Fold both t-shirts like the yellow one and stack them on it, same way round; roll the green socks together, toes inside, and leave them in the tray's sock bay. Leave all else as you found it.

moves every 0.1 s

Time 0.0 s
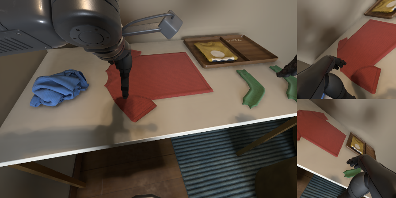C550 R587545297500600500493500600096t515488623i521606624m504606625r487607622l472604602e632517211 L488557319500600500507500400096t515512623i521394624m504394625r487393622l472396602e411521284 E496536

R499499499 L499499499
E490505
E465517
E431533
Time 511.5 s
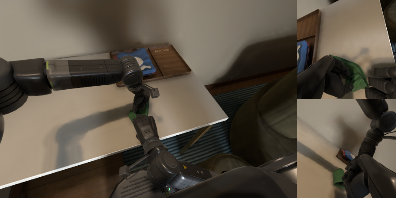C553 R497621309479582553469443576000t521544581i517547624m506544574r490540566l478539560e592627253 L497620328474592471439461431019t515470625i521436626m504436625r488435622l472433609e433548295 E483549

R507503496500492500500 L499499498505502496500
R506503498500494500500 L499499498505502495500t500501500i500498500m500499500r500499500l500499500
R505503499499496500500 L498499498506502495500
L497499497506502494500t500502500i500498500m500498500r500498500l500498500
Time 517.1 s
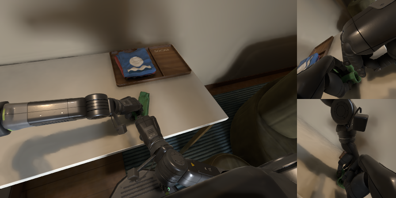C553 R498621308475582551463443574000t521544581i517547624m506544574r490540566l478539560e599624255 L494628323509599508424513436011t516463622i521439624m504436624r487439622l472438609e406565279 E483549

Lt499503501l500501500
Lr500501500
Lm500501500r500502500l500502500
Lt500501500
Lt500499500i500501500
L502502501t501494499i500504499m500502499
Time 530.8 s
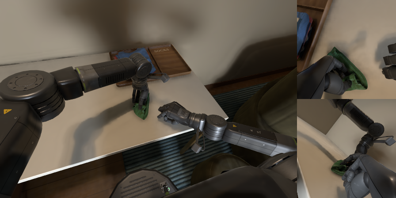C553 R522625321448580531431439540000t521544581i518548625m506544574r490540566l478539560e637584266 L500627336485581444479442421004t515462624i522443625m504442625r487448622l473446609e447559298 E483549

hold
R505501499
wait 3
R504501499
R504500498
R503500497
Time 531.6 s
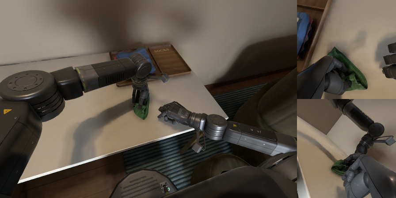C553 R522625321448580530431440540000t521544581i518548625m506544574r490540566l478539560e637584266 L500627336485581444479442421004t515462624i522443625m504442625r487448622l473446609e447559298 E483549

hold
hold
R505501499
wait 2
L501501502503500500500t501490497i499506498m500504499r500499500l499499500
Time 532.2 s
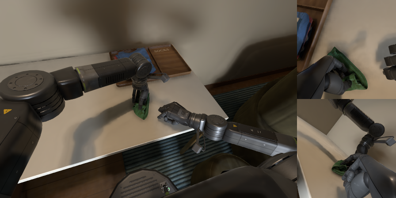C553 R522625320448580530431440540000t521544581i518548625m506544574r490540566l478539560e637583266 L500627336485582444479442421004t515462624i522443625m504442625r487448622l473446609e447559298 E483549

L501501502507499499500t501497499i499502499m500501500r500496500l499495500
L501500503510499498500t500502500i500499500m499500500r500494500l500493500
L501500502510499497500t501504500i500498500m500499500r500494500l500493500
L501500502510499497500t501504500i500497500m500498500r500495500l500495500
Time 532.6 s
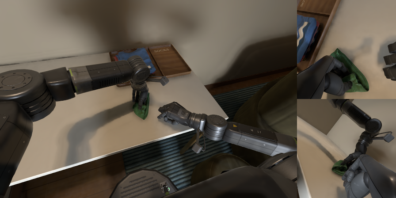C553 R522625320448580530431440540000t521544581i518548625m506544574r490540566l478539560e638584266 L500626336489589455478454414009t515466624i521441626m504441626r487441622l472439609e442558297 E483549

R505501499 L501501502510499497500
L501501503511499498500t500504500i500497500m500497500r500497500l500497500
L501501503510498498500t500502500
L501501503510498498500t500502500i500497500m500497500r500497500l500497500
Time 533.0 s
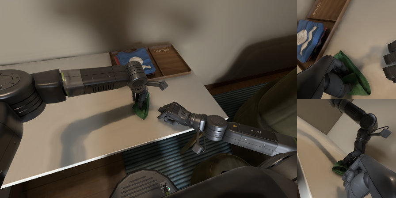C553 R522625320448580530431440540000t521544581i518548625m506544574r490540566l478539560e638584265 L500626337492595468479467408016t515469624i521438626m504438626r487438622l472436609e437558296 E483549

L501501503510498498500
L501501503511498498500
L502501503511499497500t500501500i500499500r500499500l500499500
L501502503510500498500
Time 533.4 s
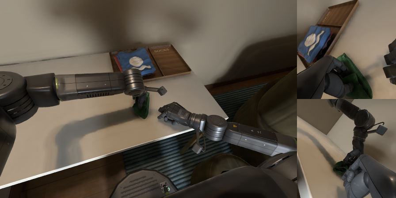C553 R522625320448580530431440540000t521544581i518548625m506544574r490540566l478539560e638584265 L500626339496598483480482404019t515470624i521436625m504436626r487436622l472434609e433558295 E483549

L501502503510500498500
L501502503510500498500e469499488
L501502502509500498500t500499500i500501500
L501502501508500499500
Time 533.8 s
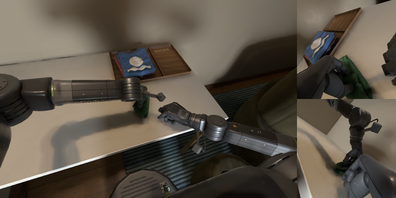C553 R522625320448580530431440540000t521544581i518548625m506544574r490540566l478539560e638584266 L500626340499600496479496402019t515471624i521436626m504436626r487435622l472434609e430559294 E483549

L501502501508500499500
hold
hold
L501502502500500500500
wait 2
